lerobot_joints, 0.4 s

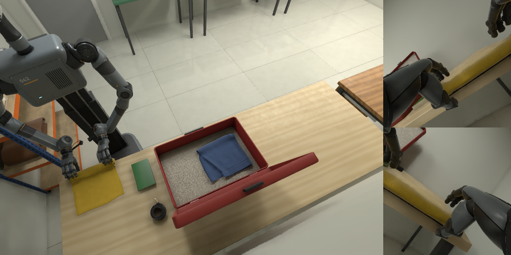R joints -24 34 -49 77 -109 -62 147, 318 -203 32, 69 -11 -72, 71 -12 70, 68, tips 17 5 124, 27 89 125, 6 90 124, -17 91 121. L joints 17 21 -103 67 -70 -80 135, 345 -9 27, 68 -10 -73, -72 13 -69, 65, tips 17 -7 124, 27 -88 125, 6 -90 125, -16 -90 121. Torso joints 849. Base. Camera 1069 229 1172, -46 26 -85, 54 84 -4
{"right_j1.pos": -23.8, "right_j2.pos": 33.7, "right_j3.pos": -48.6, "right_j4.pos": 77.4, "right_j5.pos": -108.8, "right_j6.pos": -62.3, "right_j7.pos": 147.2, "right_grip.pos": 71, "right_thumb_x.pos": 17.0, "right_thumb_y.pos": 4.8, "right_thumb_z.pos": 123.7, "right_index_x.pos": 27.4, "right_index_y.pos": 89.0, "right_index_z.pos": 124.7, "right_middle_x.pos": 5.6, "right_middle_y.pos": 90.0, "right_middle_z.pos": 124.4, "right_ring_x.pos": -16.5, "right_ring_y.pos": 90.6, "right_ring_z.pos": 121.0, "left_j1.pos": 17.0, "left_j2.pos": 21.5, "left_j3.pos": -103.2, "left_j4.pos": 67.2, "left_j5.pos": -69.8, "left_j6.pos": -80.5, "left_j7.pos": 135.4, "left_grip.pos": 68, "left_thumb_x.pos": 16.8, "left_thumb_y.pos": -7.2, "left_thumb_z.pos": 124.0, "left_index_x.pos": 27.3, "left_index_y.pos": -88.4, "left_index_z.pos": 125.0, "left_middle_x.pos": 5.6, "left_middle_y.pos": -89.6, "left_middle_z.pos": 124.6, "left_ring_x.pos": -16.5, "left_ring_y.pos": -90.1, "left_ring_z.pos": 121.0, "t1.pos": 849.1, "forward.pos": 0.0, "left.pos": 0.0, "turn_left.pos": 0.0}

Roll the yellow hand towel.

{"right_j1.pos": -19.0, "right_j2.pos": 28.0, "right_j3.pos": -50.3, "right_j4.pos": 63.0, "right_j5.pos": -116.3, "right_j6.pos": -75.0, "right_j7.pos": 155.8, "right_grip.pos": 55, "right_thumb_x.pos": 17.0, "right_thumb_y.pos": 16.8, "right_thumb_z.pos": 123.8, "right_index_x.pos": 27.1, "right_index_y.pos": 80.0, "right_index_z.pos": 124.7, "right_middle_x.pos": 5.6, "right_middle_y.pos": 85.0, "right_middle_z.pos": 124.4, "right_ring_x.pos": -15.5, "right_ring_y.pos": 84.6, "right_ring_z.pos": 121.0, "left_j1.pos": 15.0, "left_j2.pos": 13.8, "left_j3.pos": -104.9, "left_j4.pos": 50.2, "left_j5.pos": -76.9, "left_j6.pos": -87.9, "left_j7.pos": 145.4, "left_grip.pos": 59, "left_thumb_x.pos": 16.8, "left_thumb_y.pos": -13.8, "left_thumb_z.pos": 124.0, "left_index_x.pos": 27.1, "left_index_y.pos": -83.2, "left_index_z.pos": 125.0, "left_middle_x.pos": 5.6, "left_middle_y.pos": -85.6, "left_middle_z.pos": 124.6, "left_ring_x.pos": -16.2, "left_ring_y.pos": -84.2, "left_ring_z.pos": 121.0, "t1.pos": 849.1, "forward.pos": -0.1, "left.pos": 0.0, "turn_left.pos": 0.0}
